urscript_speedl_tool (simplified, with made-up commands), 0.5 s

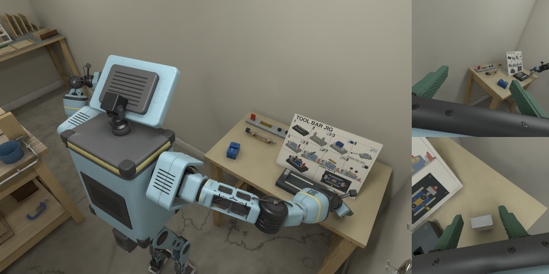R 578 1042 616, 66 71 23, 33 0 -94, 64. L -518 701 1226, 98 9 19, 19 1 -98, 110. Base. Camera 1125, -3 69 73, 100 5 0

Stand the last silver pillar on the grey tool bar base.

right: speedl(in_tool([-0.040, -0.001, 0.042, -0.01, -0.02, 0.01]), a=5)
right: rq_move(107)
left: speedl(in_tool([0.000, 0.000, 0.000, 0.00, 0.00, 0.00]), a=5)
left: rq_move(0)
set_base([0.000, 0.000, 0.000])
